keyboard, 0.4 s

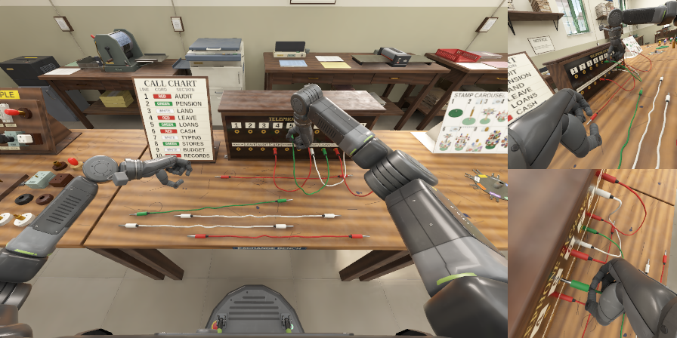R 155 439 554, -47 82 32, 84 53 -11, 0, tips 17 37 106, 19 53 108, 7 45 62, -10 43 56, -22 42 50. L -232 454 372, 52 85 0, -55 34 -77, 7, tips 18 -31 106, 18 -63 108, 6 -43 74, -10 -40 66, -22 -39 59. Base. Head 0 46. Camera 610, 0 73 68, 100 0 0

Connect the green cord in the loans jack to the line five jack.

R> a1 r1 w14 thumb 1 2 0 index 1 -1 -1 little 1 0 1
